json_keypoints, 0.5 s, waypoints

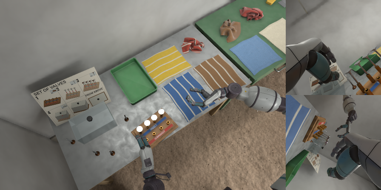R 797 -222 174, 88 47 -1, -47 88 0, 41, tips 21 27 153, 30 88 155, 6 89 154. L 740 205 194, 81 -14 -57, -52 27 -81, 34, tips 21 -31 154, 30 -85 155, 6 -86 155. Base. Camera 526 261 1268, 37 -20 -91, -58 -81 -6
{"right": {"points": [691.5, -278.0, 174.6, 811.7, -248.5, 173.7, 783.0, -194.6, 174.0], "thumb": [21.2, 26.9, 153.0], "index": [30.2, 88.0, 155.0], "middle": [5.6, 88.7, 154.2]}, "left": {"points": [642.5, 222.4, 261.6, 725.7, 212.3, 171.6, 753.9, 197.7, 215.6], "thumb": [21.4, -30.6, 153.5], "index": [30.0, -84.9, 154.6], "middle": [6.0, -85.6, 154.9]}, "base": [0.0, 0.0, 0.000]}

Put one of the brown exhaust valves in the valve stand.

{"right": {"points": [691.6, -277.9, 174.6, 812.0, -248.7, 173.7, 783.1, -194.5, 173.9], "thumb": [21.1, 27.0, 153.0]}, "left": {"points": [652.5, 335.4, 238.1, 728.2, 284.4, 155.5, 762.0, 297.9, 196.4], "thumb": [21.3, -31.0, 153.5], "index": [29.9, -84.3, 154.6], "middle": [6.1, -85.9, 154.7]}}
